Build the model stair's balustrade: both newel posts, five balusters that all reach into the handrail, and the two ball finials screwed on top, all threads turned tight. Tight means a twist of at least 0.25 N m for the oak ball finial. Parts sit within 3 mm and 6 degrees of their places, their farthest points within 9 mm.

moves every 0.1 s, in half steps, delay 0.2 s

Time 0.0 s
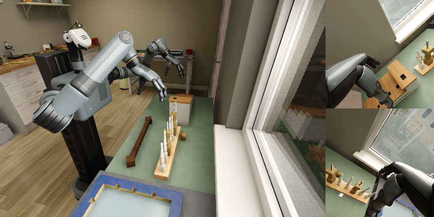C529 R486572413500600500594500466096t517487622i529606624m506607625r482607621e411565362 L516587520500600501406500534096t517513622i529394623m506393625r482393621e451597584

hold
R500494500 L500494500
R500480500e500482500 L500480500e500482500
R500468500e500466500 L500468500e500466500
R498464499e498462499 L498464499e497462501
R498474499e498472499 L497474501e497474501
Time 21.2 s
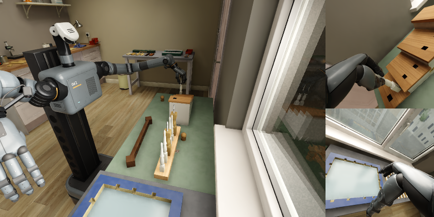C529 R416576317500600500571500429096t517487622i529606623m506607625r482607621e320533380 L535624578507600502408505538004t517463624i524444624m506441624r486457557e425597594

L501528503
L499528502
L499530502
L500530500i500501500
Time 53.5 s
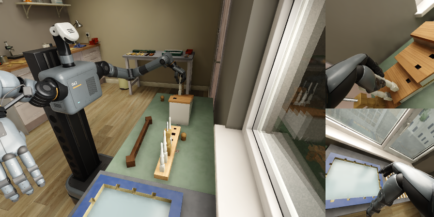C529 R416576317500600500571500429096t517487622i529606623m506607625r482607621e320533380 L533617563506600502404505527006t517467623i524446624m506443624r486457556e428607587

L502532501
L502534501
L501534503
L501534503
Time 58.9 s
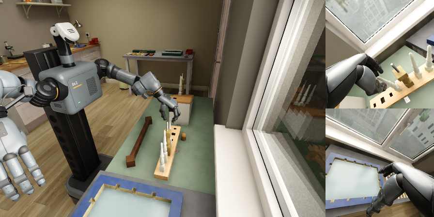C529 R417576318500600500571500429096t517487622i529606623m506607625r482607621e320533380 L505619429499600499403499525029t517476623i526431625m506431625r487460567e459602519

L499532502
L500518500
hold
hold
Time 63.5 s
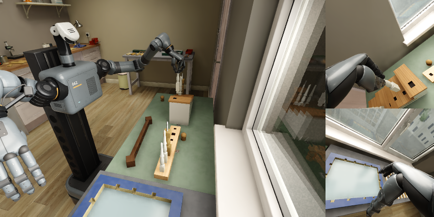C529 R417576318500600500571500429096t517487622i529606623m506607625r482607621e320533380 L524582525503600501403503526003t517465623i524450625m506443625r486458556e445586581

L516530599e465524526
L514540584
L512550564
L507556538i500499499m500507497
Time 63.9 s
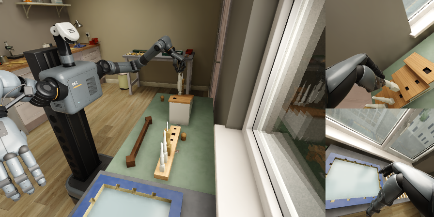C529 R417576318500600500571500429096t517487622i529606623m506607625r482607621e320533380 L528589546504600501404504526002t517465623i524451624m506442625r486458556e437591587

L502558516t500492497i500498499m500506497r500499500
L498550499t500493498i500497500m500505498
L496538489
L498526490
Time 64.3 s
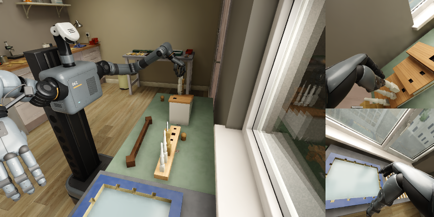C529 R417576318500600500571500429096t517487622i529606623m506607625r482607621e320533380 L529600551504600501404504526003t517465623i524449624m506442625r486457556e432597589

L499514493i500501499m500506497
L499506497
hold
hold
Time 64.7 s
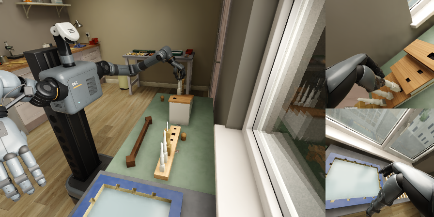C529 R417576318500600500571500429096t517487622i529606623m506607625r482607621e320533380 L529604549504600501404503526004t517465623i524448624m506442625r486457556e431599589

Lm500507497
Lt500493498
hold
Lt500492498
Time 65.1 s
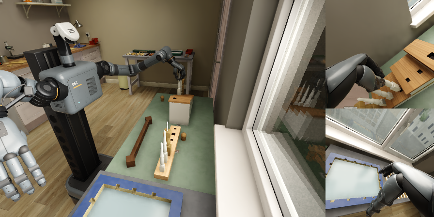C529 R417576318500600500571500429096t517487622i529606623m506607625r482607621e320533380 L529604549504600501404503526004t517465623i524448624m506442625r486457556e431599589

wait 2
L498504499
L496508498m500508497
L496510498t500491497
L498510499m500508496
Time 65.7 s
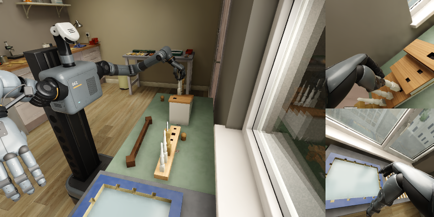C529 R417576318500600500571500429096t517487622i529606623m506607625r482607621e320533380 L528605549504600501404503526004t517465623i524448624m506442625r486457556e431599589

L500510500
L500510500
L500510500
L500510500
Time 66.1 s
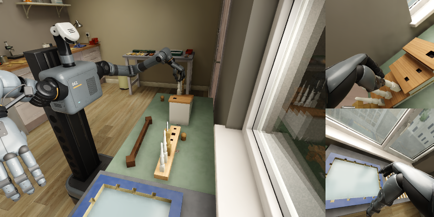C529 R417576318500600500571500429096t517487622i529606623m506607625r482607621e320533380 L528607549504600501404503526003t517465623i524448624m506442625r486457556e430600589

L500506500
hold
hold
hold
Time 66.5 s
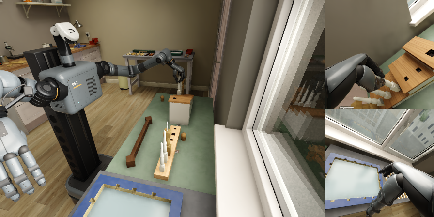C529 R417576318500600500571500429096t517487622i529606623m506607625r482607621e320533380 L528608549504600501404504526003t517465623i524448624m506442624r486457556e430601589

hold
L500504500
L501506498
L501510498
L501514498500500500500
L501520498
L503522499
L502526501
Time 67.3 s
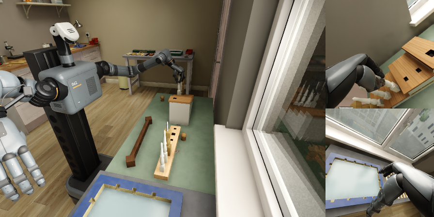C529 R416576317500600500571500429096t517487622i529606623m506607625r482607621e320533380 L528609548505600501404505526003t517465623i524448624m506442624r486457556e430601589

L502526501
L502524501t500492498i500503499m500508497
L500528500
L502532501
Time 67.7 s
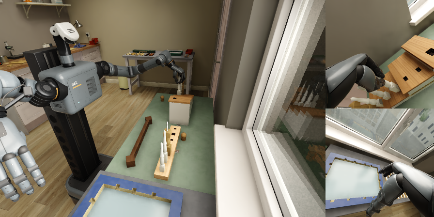C529 R416576317500600500571500429096t517487622i529606623m506607625r482607621e320533380 L528611548505600501404505526003t517464623i524449623m506441624r486457556e429602589

L504504502500500500500
L503502503499500502500t500491498m500506499
hold
hold
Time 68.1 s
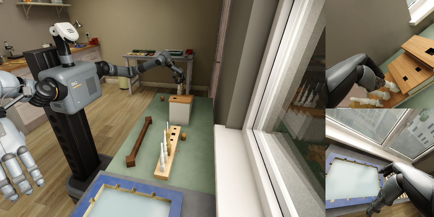C529 R417577318500600500571500429096t517487622i529606623m506607625r482607621e320533380 L529611548506600501404505526002t518465623i524451623m506442625r486457556e429602589

hold
Lt500492497m500508497
Lm500507497
L501506498499500502500t500496499m500503499
L502510496t500499500i500499500m500499500
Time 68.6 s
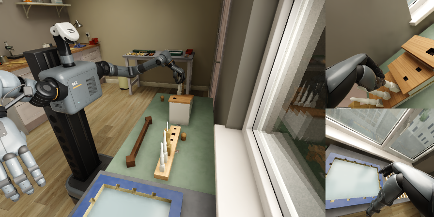C529 R417576318500600500571500429096t517487622i529606623m506607625r482607621e320533380 L528611549505600501404505526002t518464623i524451623m506441625r486457556e429602589

L502512494t500501500
L502516494t500501500i500498500m500498500
L503518497t500502500i500497500m500498500
L503514499t500503500i500496500m500497500
